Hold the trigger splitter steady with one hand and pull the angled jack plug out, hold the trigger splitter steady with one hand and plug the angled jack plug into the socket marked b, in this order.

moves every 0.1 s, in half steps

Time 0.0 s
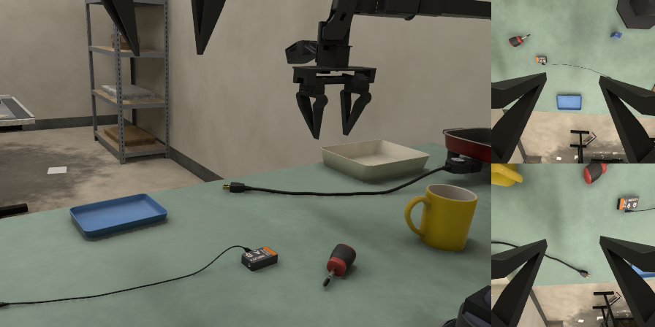C518 R537538415502600500417502444066 L478505358499600498416498445066

R498480499499500506488 L501488498504500500460
R496480498500494509500 L502496505504500495460
R493480492502486514500 L507506517502502492460
R490482484505470522500 L513524537499502484463
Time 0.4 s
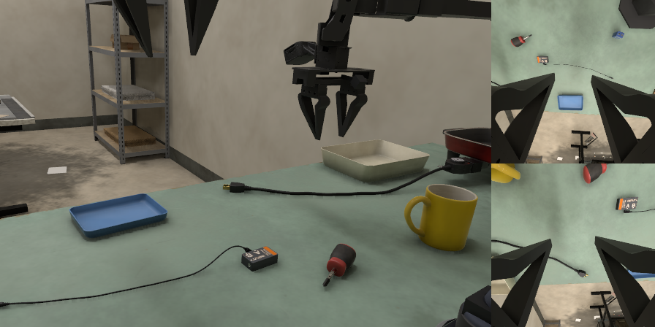C518 R536539415501600500419501441054 L479506359501600498416500446041

R488478474507454532500 L515546556494504475500
R484474464507442541500 L519560571492504470500
R483476461507438546500 L522568579492504465500
R481482462507436546500 L525572581492504465500
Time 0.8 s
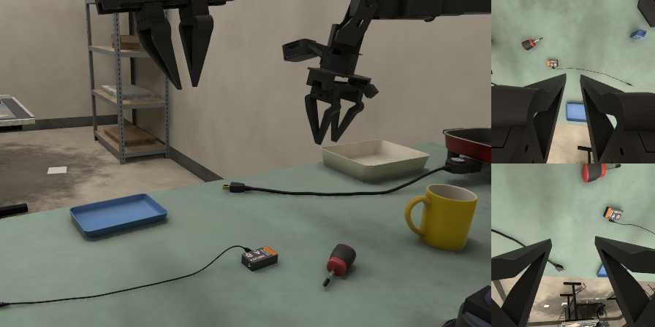C518 R534539410483599501442491419054 L482517369516598492416509447018

R479486461507436546500 L528572580495504464500
R479490461505436545500 L530572576495504464500
R479492461505436545500 L530574572497502465500
R477498460504438546500 L531576568496502467500
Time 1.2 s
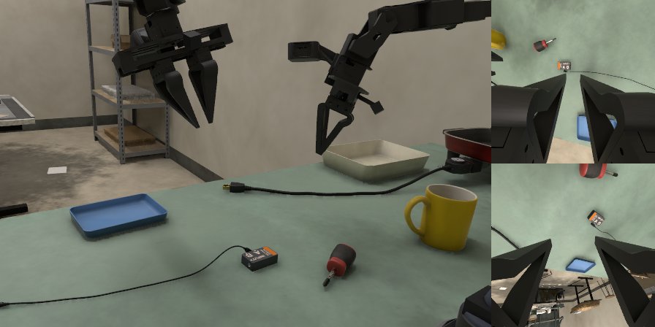C518 R530542405464593494478485404054 L486531380533593486417521448018

R473502460504438546500 L534578563496502467500
R470510457504438546500 L536580555496504467500
R467518458505438545500 L536584546496504467500
R464528460505440545500 L535586537497504470500
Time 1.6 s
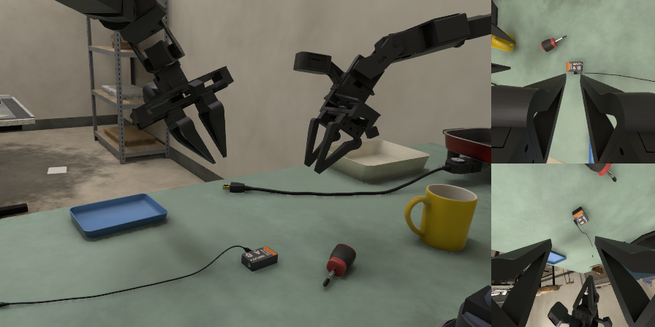C518 R526547398449584480518488402054 L492545388548586480420533449018

R460546463503440544500 L537592529496502471500
R459564469501448538500 L536590517494502475500
R460570476500458533500 L533578509496500480500
R464562483499470526500 L527560504497500483500
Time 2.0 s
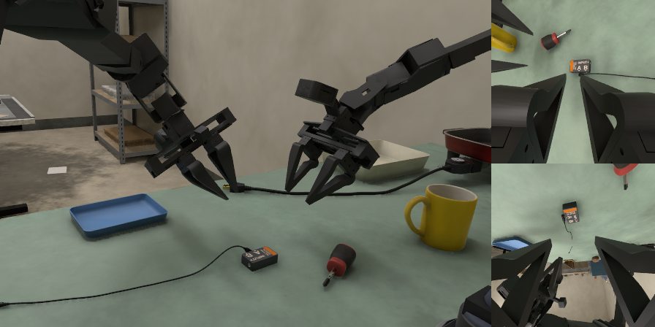C518 R520558392442574465550499414054 L497561390557579477424540448018

R470548488498480519500 L521540501
R479532492497488512500 L517524502
R487516496497494507500 L513508502
L511500501502502496500
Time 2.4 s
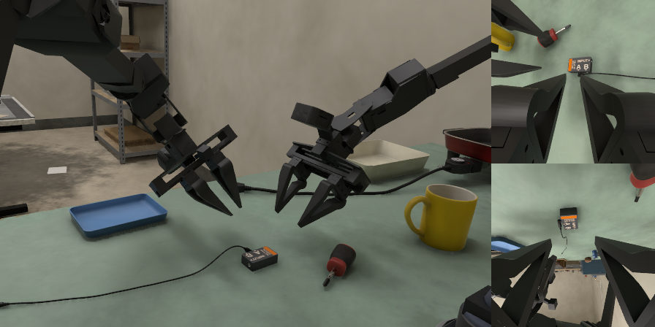C518 R518565390441570460558501418054 L498566390560577476426542448018

hold
hold
hold
hold
R487496498500498504500 L510498507504502500500
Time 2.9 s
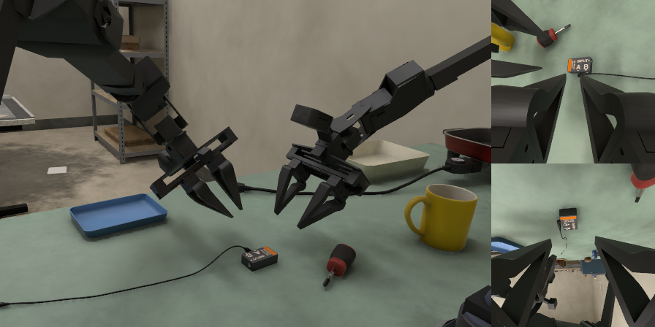C518 R518565390441570459558501418054 L499567390560576476426542448018

R478504494502496505500 L511508514504504500500
R469518490 L514522518505506504500
R461524488502496505500 L515530519505508504500
R459530485 L517536515504508506500
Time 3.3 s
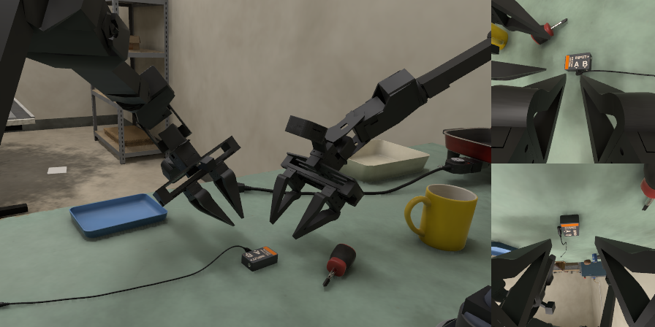C518 R516570390442571459559501419054 L499571391558577474424540449018

R458530482500496504500 L520538510
R459522483 L519534502503504504500
R464514483 L519528498502504501500
R469502485 L515516496
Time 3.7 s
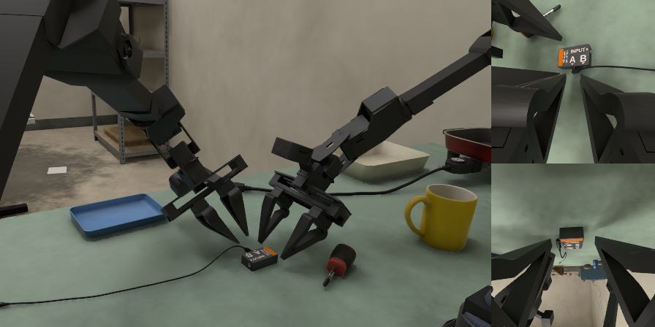C518 R512578388444571458560501420054 L502579391556578472422538450018

R475492488 L512510494
hold
R483480494
hold
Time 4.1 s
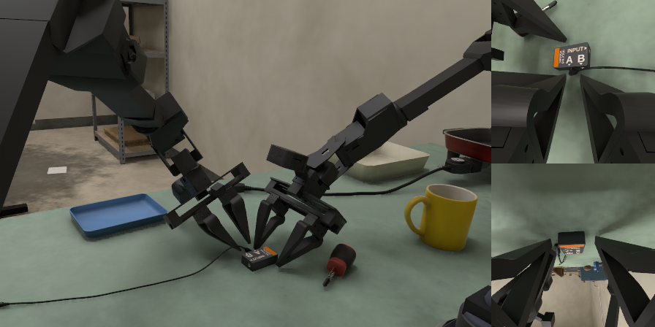C518 R510580387444571458560500420054 L502581390555578471422537450018

hold
hold
R488468497500500509460
R491460500502500510460
R491460500502500510460
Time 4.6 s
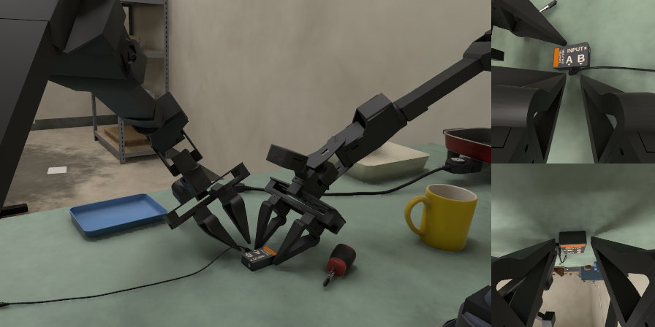C518 R510580387443571459560501420040 L502581390555578471422537450018

R494462499502500510460
R497472496502500505465
R502486496501500503500
R511504496501498498500
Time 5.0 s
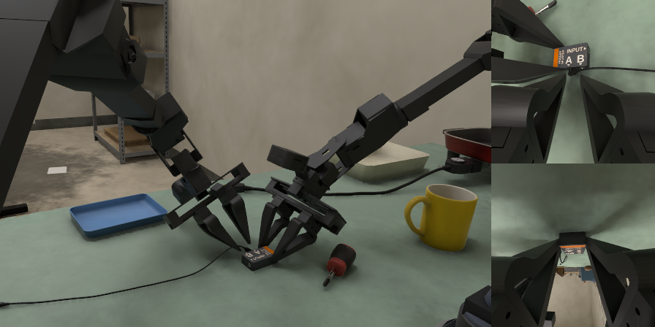C518 R510580387443571459559502420029 L502581390555578471422537450018

R518520495501498494500
R524534496502496492500
R530546497502496487500
R533548496
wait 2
L509480504505500498500
L513472506507500499500
L515470505509500500500
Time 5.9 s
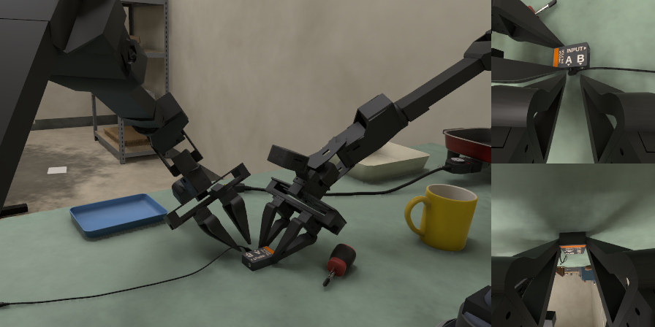C518 R510580387443571459559501419029 L503581391555579472421537450018

L518472504
L516472503
L513472504
L511470505
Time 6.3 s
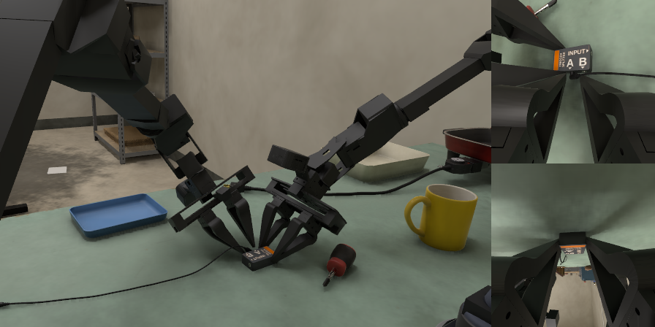C518 R510580387443571459559501419029 L504582390554579472421537451018

L510470507
L510468507
hold
L508468506507500499500
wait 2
L506470510507500499483
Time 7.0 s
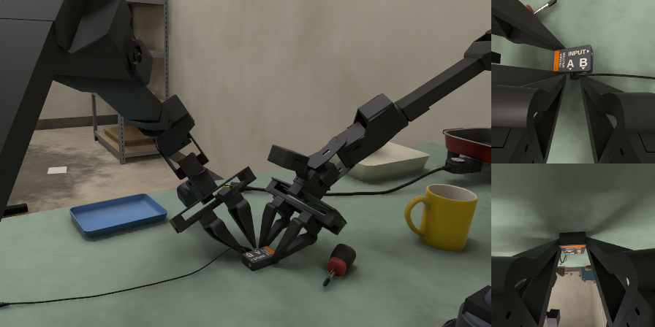C518 R510580387443571459559501419029 L505582390554579472421537451018

L506472512
L506472514506500496500
hold
hold
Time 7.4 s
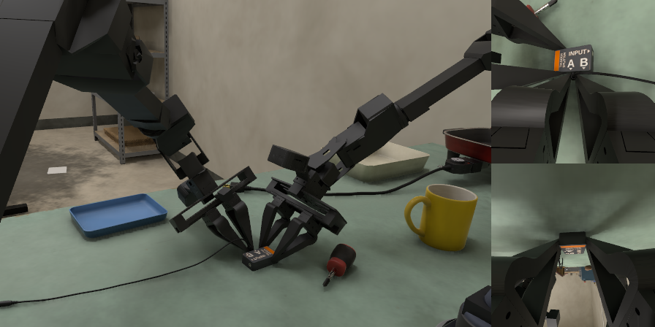C518 R510580387443571459559501419029 L505582390554579472421537451006

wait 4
R534550485502494486500 L495476524508496497500
R538550476502490486500 L484478534510492498500
R541552466502488486500 L476476542510488498500
R545554457502486486500 L466474548512486499500
R546554451501484485500 L460472552512484499500
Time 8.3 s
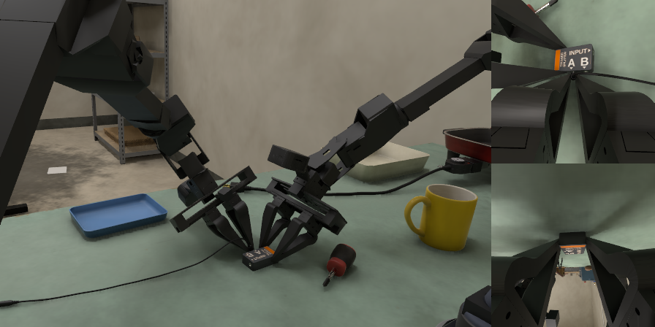C518 R510580387443571459559501419029 L505582390554579472421537450006

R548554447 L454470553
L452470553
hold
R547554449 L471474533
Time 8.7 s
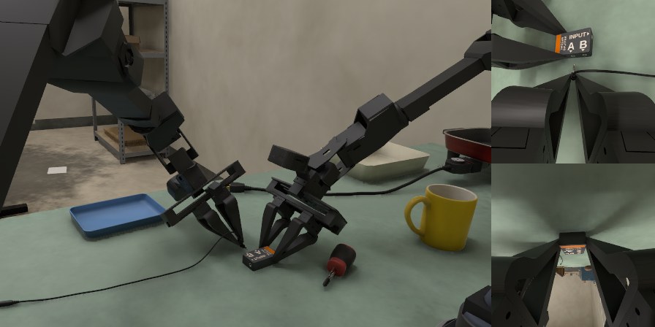C518 R511580387443571459559501420029 L499581395556580477424538447006

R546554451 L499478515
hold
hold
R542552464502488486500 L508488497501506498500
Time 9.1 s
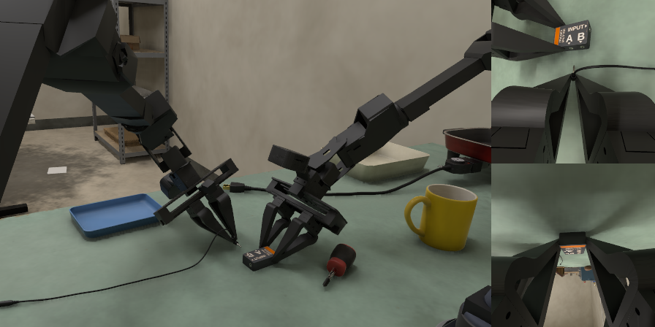C518 R511580387443571459559501420029 L498581396556580478424538447005

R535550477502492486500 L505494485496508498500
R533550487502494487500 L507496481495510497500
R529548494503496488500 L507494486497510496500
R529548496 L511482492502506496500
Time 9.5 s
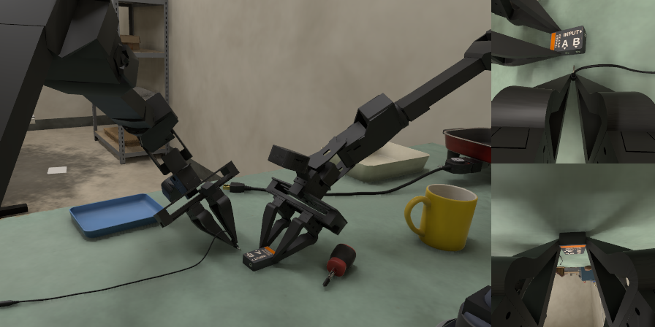C518 R511580387443571459559501420029 L498582393556579474423537448005

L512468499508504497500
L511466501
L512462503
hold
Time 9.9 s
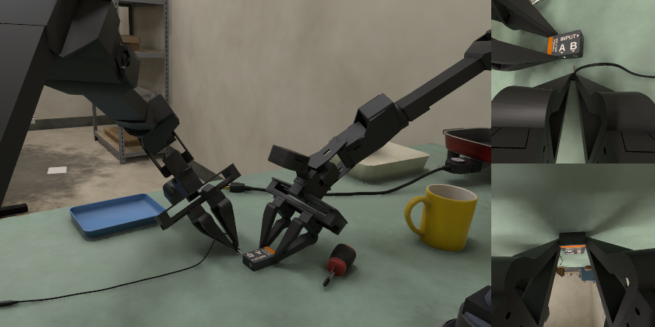C518 R511580387443571459559501420029 L499582392555579472422537449005

hold
L508464506
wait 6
L505474507504502495500
L505482509499504493500
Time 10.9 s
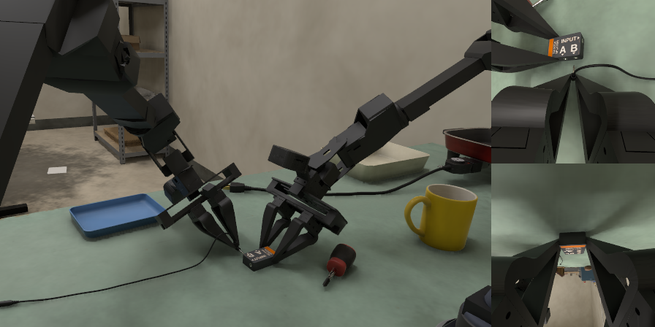C518 R511580387443571459559501420029 L499582392556578472422537449005

L504484506495506491500
L503488508494506490500
L501486507495504491500
L500484509499504493500
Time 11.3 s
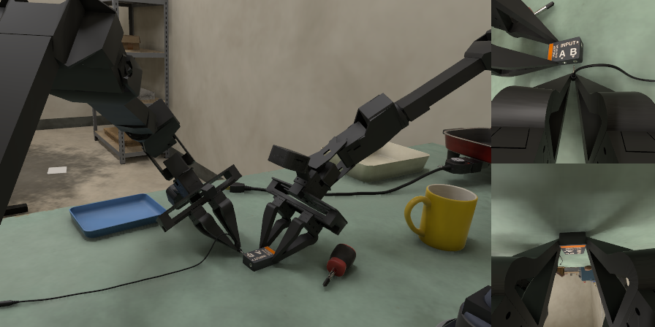C518 R511580387443571459559501420029 L500582391557575466422537449005

L500482509501502494500
hold
hold
hold
L501482512505500498500
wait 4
L507474508
L511468505508500497500
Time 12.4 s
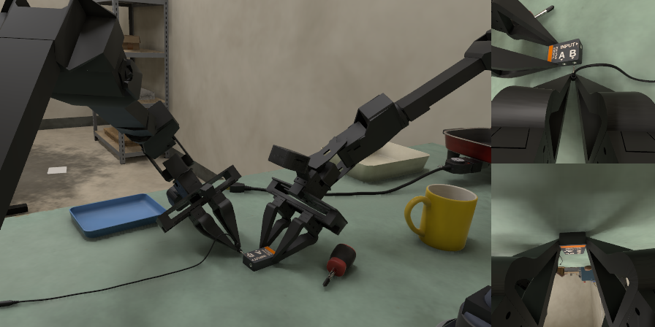C518 R511580387443571459559501420029 L500582391558573464422537449005

L513466504
L514466502
L513464502
R528548498 L513464502
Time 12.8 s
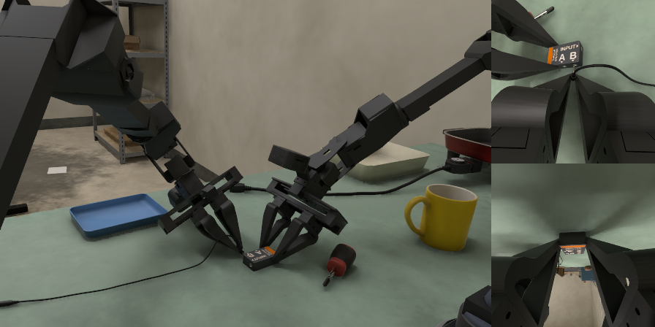C518 R511580387443571459559501420029 L501582390558573464422537449005

R527548500503498488500 L513466502508502497500
R527546504 L518466500
R524546509503500488500 L526468492506506496500
R523544516503502490500 L532468489
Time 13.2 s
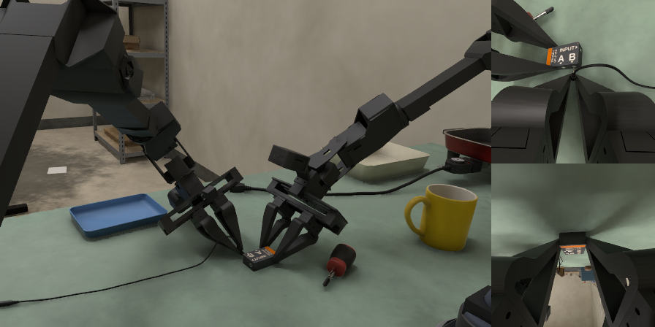C518 R511580387443571459559501420029 L501582389558573464422537449005

R523544518 L532468489506508496500
hold
hold
L530468492
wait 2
R516542536504506491500 L539482483502514496500
R512538554504510491500 L549494472497520496500
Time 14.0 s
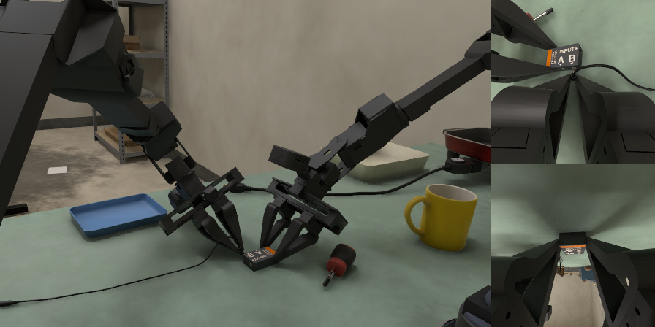C518 R511580387443571459559501420029 L501582389558573465422537449005

R506536570505514494500 L562500459493526497500
R502534583505518494500 L574502447490530497500
R500534591505520494500 L584496436490530497500
R499532595 L591490431492530498500
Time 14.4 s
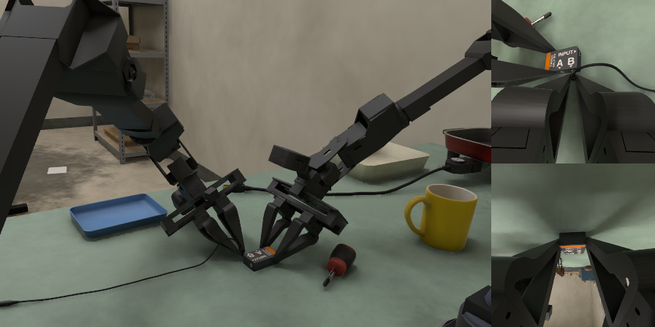C518 R511580387443571459559501420029 L501582388557572461421537451006

R498532597 L588488432492526498500
L583488438495520497500
R498532597504520495500
L582490440493520497500
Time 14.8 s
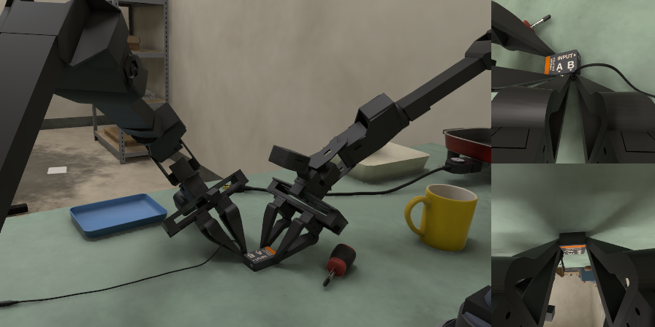C518 R511580387443571459560501420029 L502582387557573461421536451006

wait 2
R509536564503514493500 L558484463496516498500
R518542531503506490500 L535478483501508498500
R525546508502500487500 L513474502505502498500
R532550489502496487500 L494470517508498497500
R534550485502494487500 L490468520510496498500
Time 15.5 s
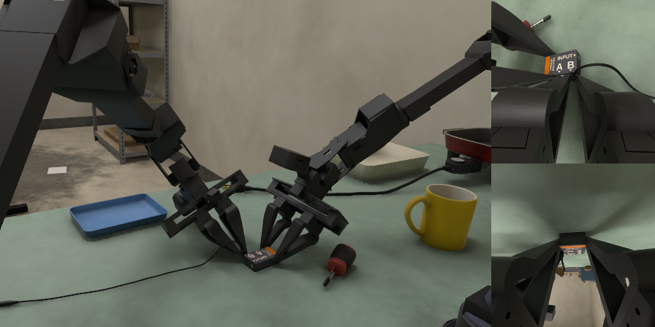C518 R511580387443571459560501420029 L502582387557573462421536451006

hold
R531550491502496487500 L497470516507498499500
R529548496 L501472512507500499500
R528548498 L504472511
R528548498503496488500
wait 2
R519530498502498492500 L504472511505500498515
R511514496502498496500
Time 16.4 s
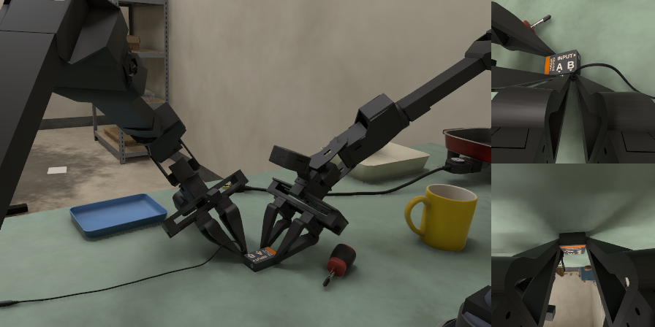C518 R511580387443571459560501420029 L502582387557573462421536451010

R502494496502498501500 L503470512
R495478497502498505500 L499468515
R490466497501498507500 L495464520
R486458498500500509500 L488458521
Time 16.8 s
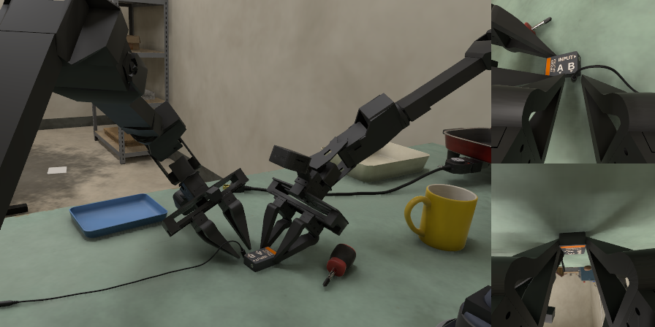C518 R511580387443571459560501420029 L502581387557572461421536451021

R486456498 L482452524
L476448526
L481452526
L488460521
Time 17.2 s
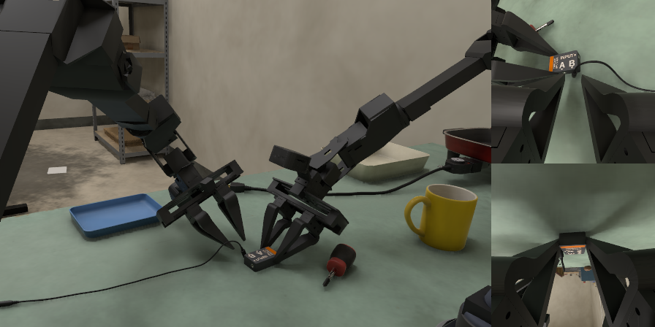C518 R511580387443571459560501420029 L500578388557572461421536451021

hold
hold
R486456498500500509537 L491458518509498500540
L482442524509498500540
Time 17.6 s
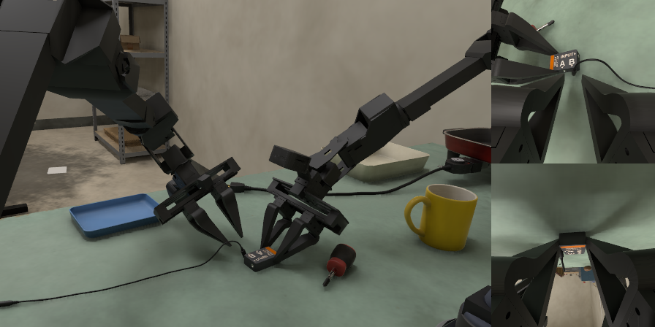C518 R511580387443571459560501420031 L499578389557572461421536451026

R490450502 L470422530509498500540
R496440505 L461406535
R507418512499500511500 L460390536510498498500
R520398523 L463380535
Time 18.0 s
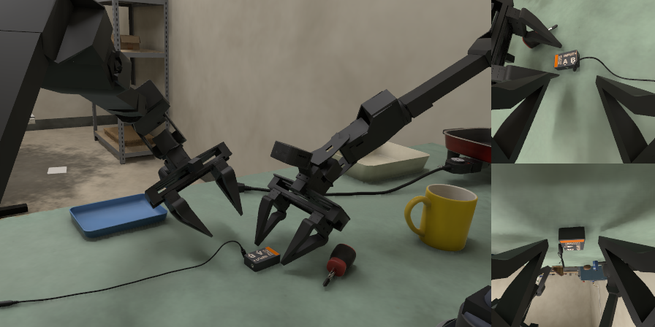C518 R512578387443571459560502420066 L494571392557572460421535450062

R533376534 L467374531
R538360541 L472376526
R537362538 L479388521
R530376530 L485404517
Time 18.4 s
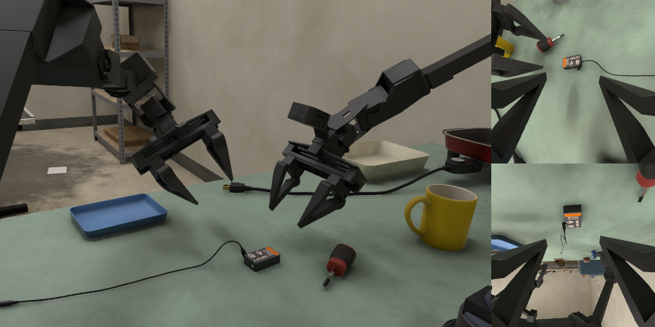C518 R517562392442570459560502420066 L490558395557572460421535450066

R520408518 L492424512
R511436510
hold
R500466504
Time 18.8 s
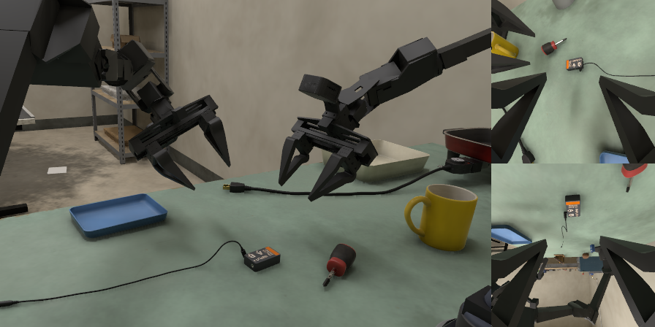C518 R520555393442571459560502420066 L489554396557572460421536451066

hold
hold
hold
hold
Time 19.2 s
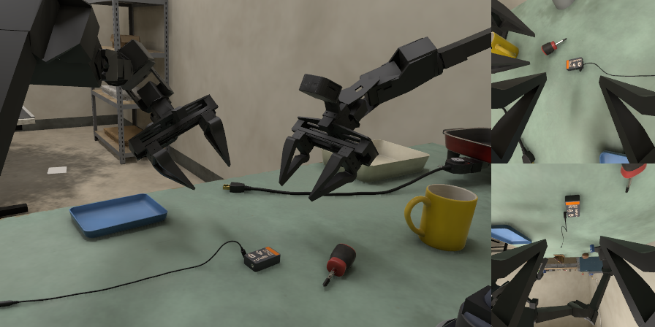C518 R520555393443571459560502420066 L489554396557572460421536451066

hold
hold
hold
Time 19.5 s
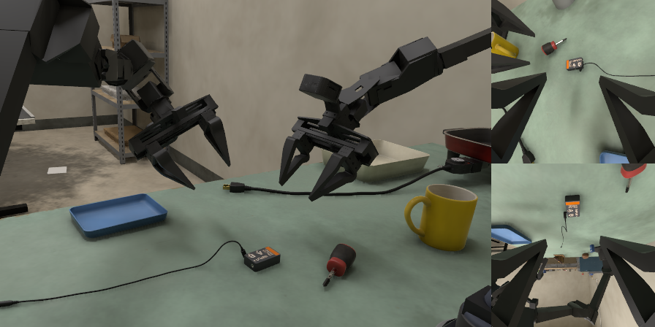C518 R520555393443571459560502420066 L489554396557572460421536451066

hold
hold
hold
hold
hold
hold
hold
hold
hold
hold
hold
L499460506
done
